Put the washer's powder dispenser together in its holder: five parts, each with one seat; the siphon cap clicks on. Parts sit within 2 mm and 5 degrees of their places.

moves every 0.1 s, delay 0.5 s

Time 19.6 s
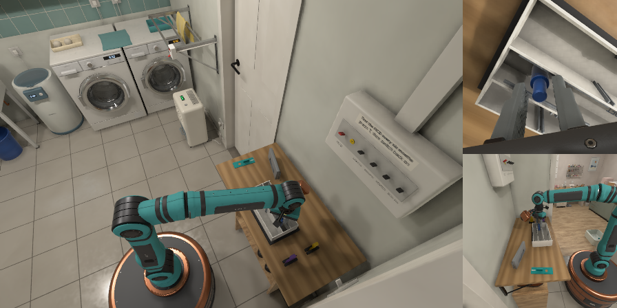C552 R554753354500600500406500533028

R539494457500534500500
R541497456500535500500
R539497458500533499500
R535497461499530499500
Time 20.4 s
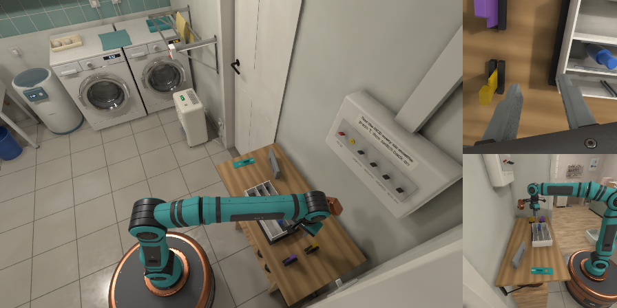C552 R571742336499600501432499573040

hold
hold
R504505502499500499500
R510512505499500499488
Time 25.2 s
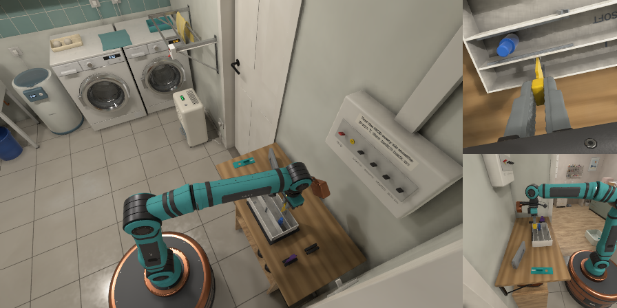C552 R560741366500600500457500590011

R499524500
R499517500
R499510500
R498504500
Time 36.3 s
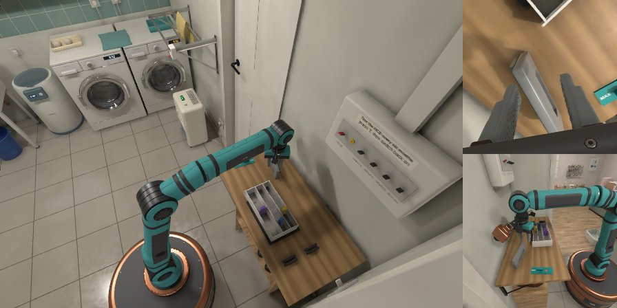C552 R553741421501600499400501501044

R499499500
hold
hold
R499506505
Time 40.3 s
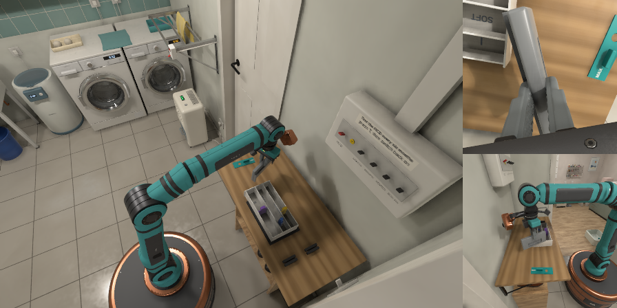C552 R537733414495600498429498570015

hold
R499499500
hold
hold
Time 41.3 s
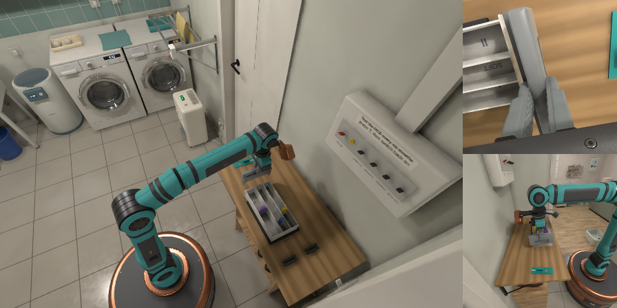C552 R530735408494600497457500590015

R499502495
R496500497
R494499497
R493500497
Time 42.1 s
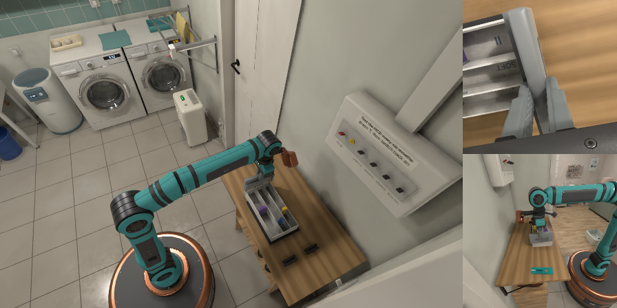C552 R532738400494600497457500590015

R497504499
R498502500502500497500
R499500500
hold
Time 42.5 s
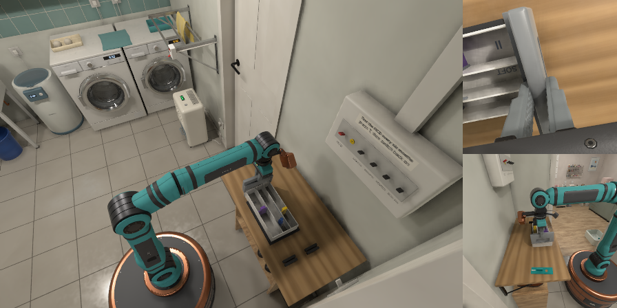C552 R531740400495600497457500590015

hold
R498508499500500499500
R498518500
R498525500500500499500
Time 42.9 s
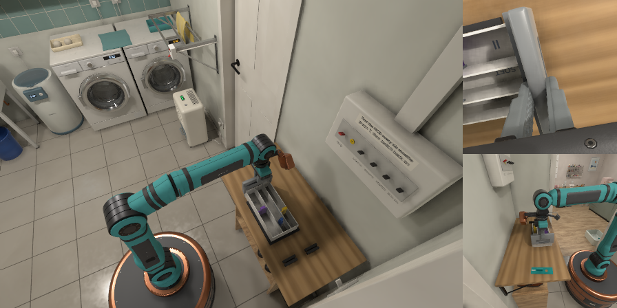C552 R531742400499600499457500590015

R499523500
R499517499
R499510500
R499504500
R499501500501500499515
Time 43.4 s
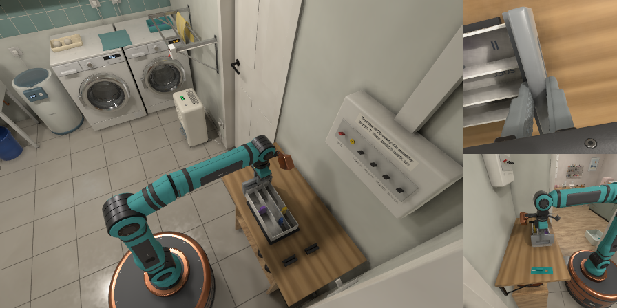C552 R531744400499600499457500590015

hold
hold
R499500500500500500500
hold
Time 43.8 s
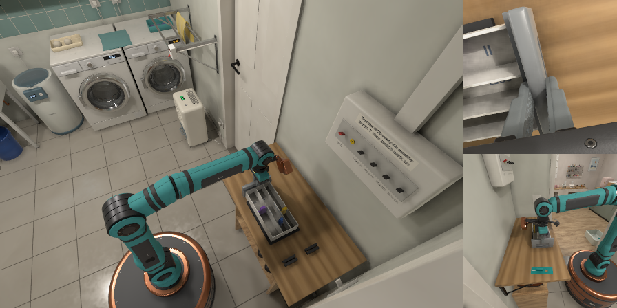C552 R531752400500600500457500590015

hold
R499489500
R498479502
R494474514500501500500
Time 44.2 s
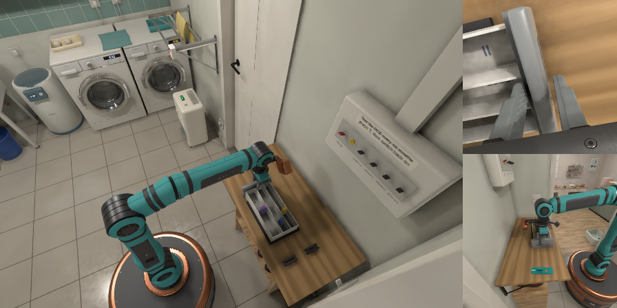C552 R531752400500600500457500590030

R489478529500502500500
R484491546500504500500
R481502555500504500506
R479510560500505500500
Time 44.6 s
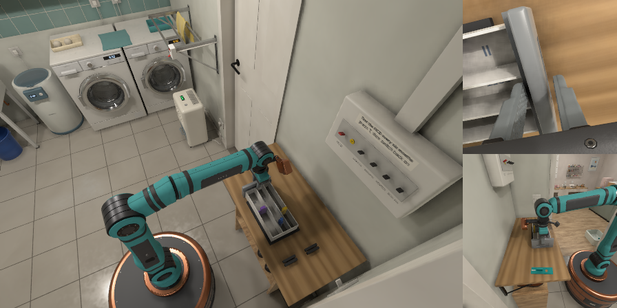C552 R531751400500600500457500590030

R479512561500505500500
R479512560500505500500
R480513557501504500500
R485515543501503500500
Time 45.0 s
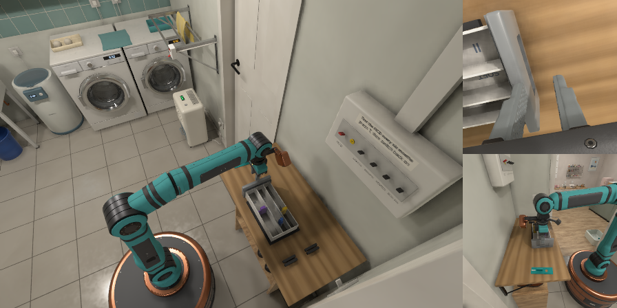C552 R527744410500600500459500591030

R490516528
R495511512
R498505504
R499500500
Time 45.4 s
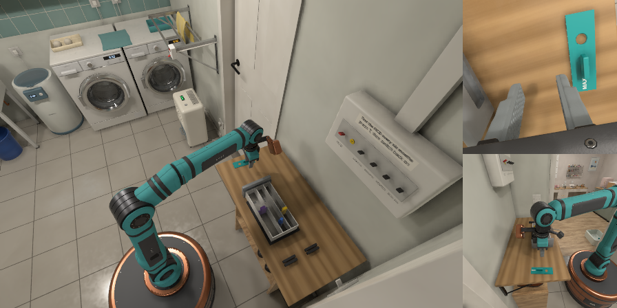C552 R520749431500600499465501594036

hold
hold
R504506501500501501500
R509513502500501501488
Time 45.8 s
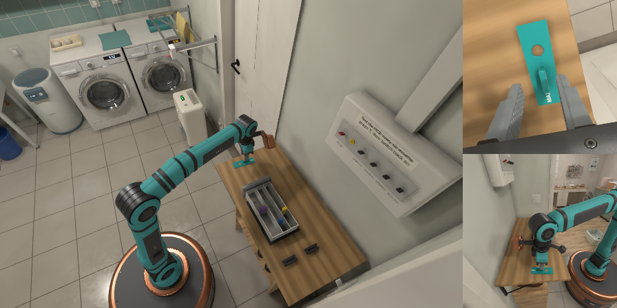C552 R517754441500600499466501594036

R510522502
R507526501
R503523500
R501517500
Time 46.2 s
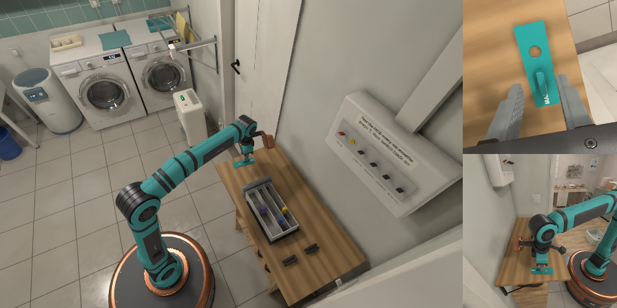C552 R517754441500600500466500594036

R500509500
hold
hold
R499498499500500500476
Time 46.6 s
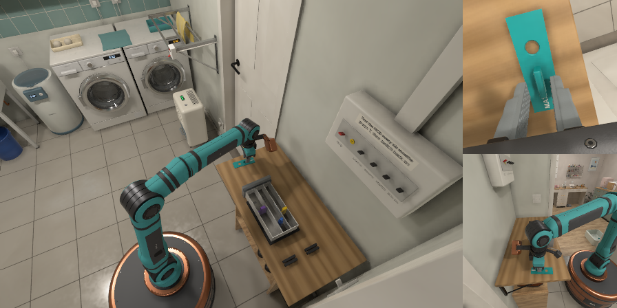C552 R520762442499600500467500595024

hold
R499499499
hold
hold
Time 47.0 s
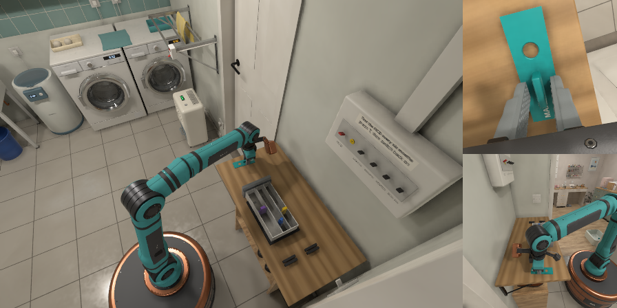C552 R520766442499600500467500594024

hold
R500487499
R500475498500499500500
R502459494501497500500
R503451488501493500500
R508450477500486500500
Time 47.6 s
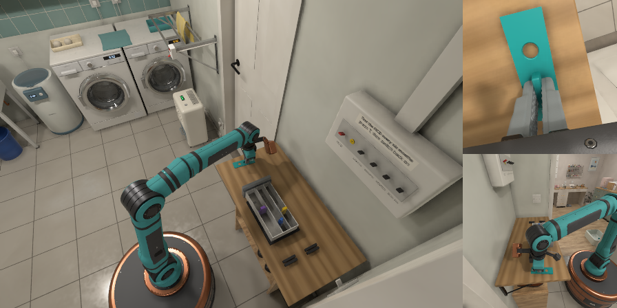C552 R520765442499600500467500595007

R512455465500479500500
R518467452500472500500
R521479442500466500500
R523489436500462499500
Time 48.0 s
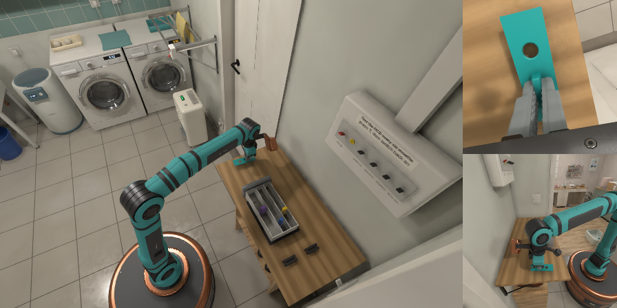C552 R521757441499600500465500594007

R524496433500461499500
R524498433500461499500
R523499433499461499500
R523499434499460499500
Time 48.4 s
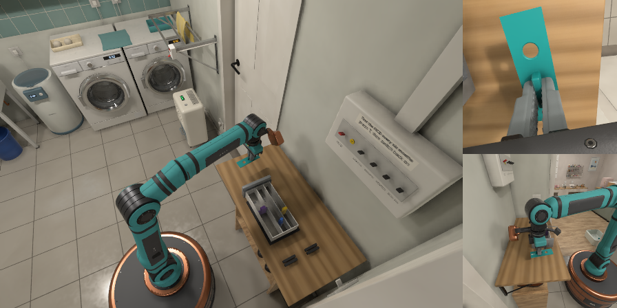C552 R526742426499600501438499578007

R523499434499460500500
R524499433499460500500
R524499434499460500500
R523499436499461500500
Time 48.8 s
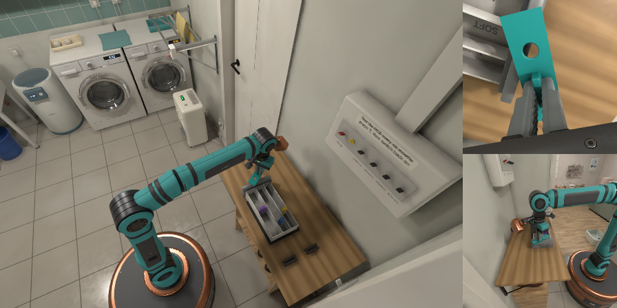C552 R535741403500600501409499541007

R521500440500464500500
R516506454499473500500
R510511471499483500500
R503511488
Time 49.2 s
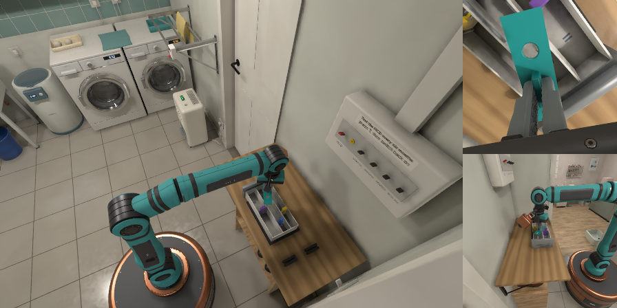C552 R544741380500600500400500494007

R500505496
R499500499500499499500
hold
hold
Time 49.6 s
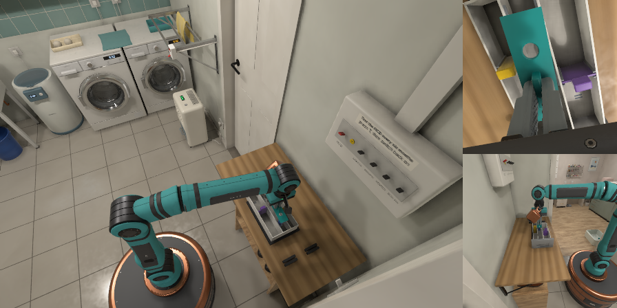C552 R550743363499600500409500459007

R498502501501500499500
R497505501501500498500
R497507501502500496500
R498508500502500495500
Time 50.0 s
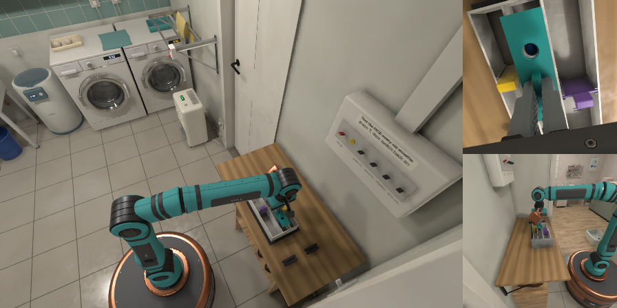C552 R550744362500600500410500457007

R499510500503500494500
R499513500503500494500
R499512501502500495500
R498509500
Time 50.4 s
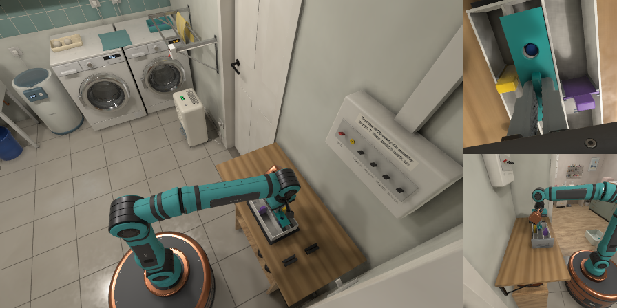C552 R550746362501600501410501456007

hold
R498502499
R498500500499500503500
R498501500497500506500
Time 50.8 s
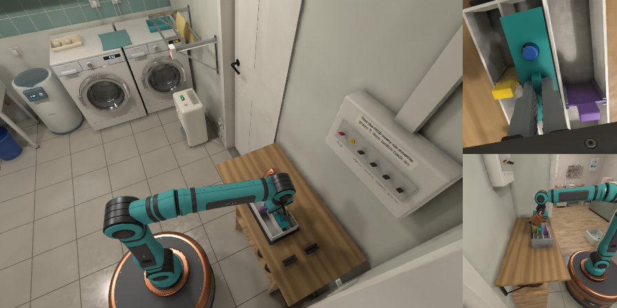C552 R550750362508600504410509457007

R499501501496500508500
R499501500497500507500
R500501500
R499500500
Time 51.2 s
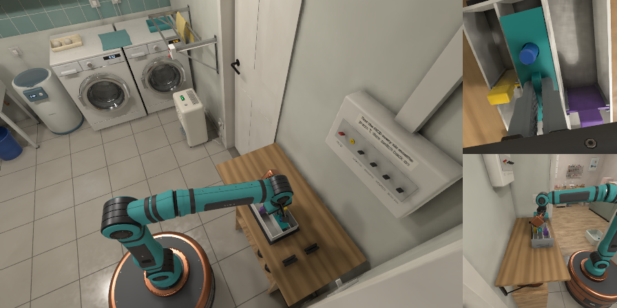C552 R550752362509600504410510457007

hold
hold
R499500500501500500514
R499500500501500500511
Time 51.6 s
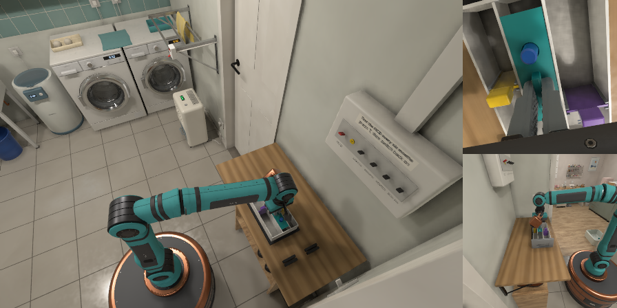C552 R550753362501600500410501457007

hold
hold
hold
hold
R498490500
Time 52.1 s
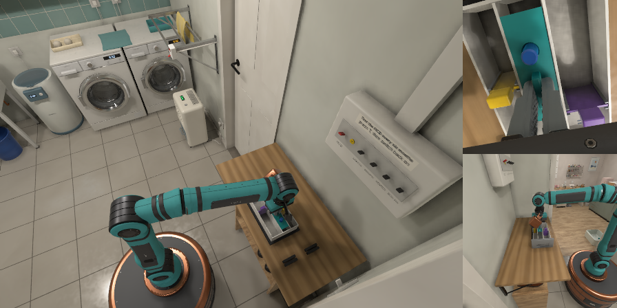C552 R550753362500600500410500457010

R498480500
R497465502
R495455504
R492449506
R489449508499500500540
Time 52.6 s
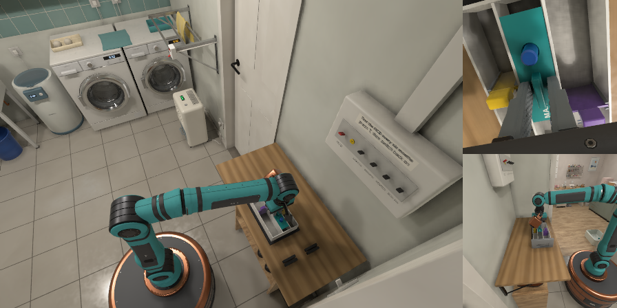C552 R550753362500600500410500457018

R489458508499500501540
R491469507500500501540
R495482504
R497491501500500500500
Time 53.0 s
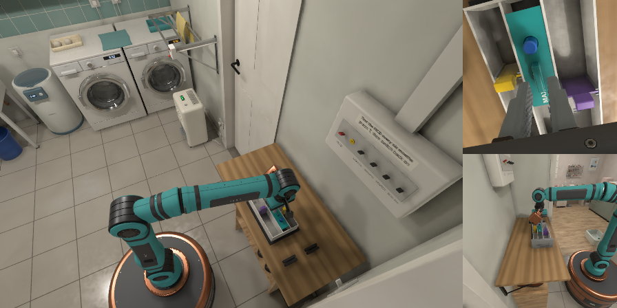C552 R550741363500600500410501457018

hold
hold
hold
hold
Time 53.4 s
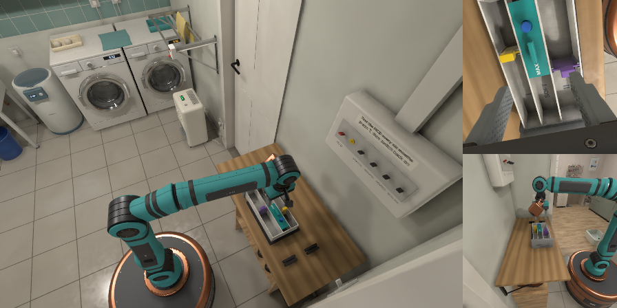C552 R547729365500600500410500457070

hold
hold
hold
hold
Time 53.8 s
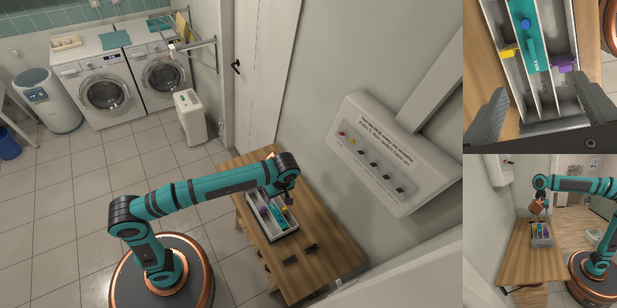C552 R546727366500600500410500457070

hold
hold
hold
hold
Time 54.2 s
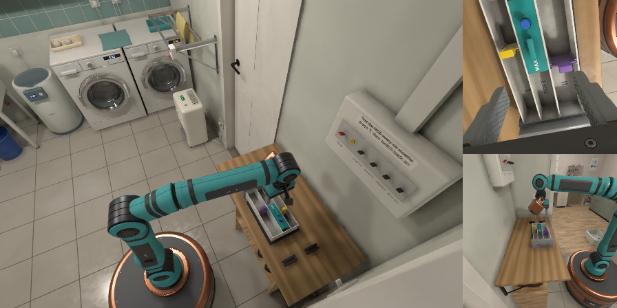C552 R546727366500600500410500457070

hold
hold
hold
hold
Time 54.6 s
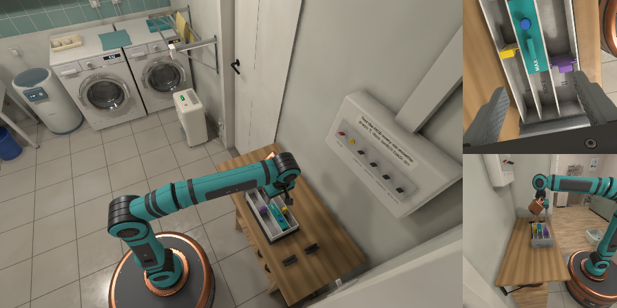C552 R546727366500600500410500457070

done
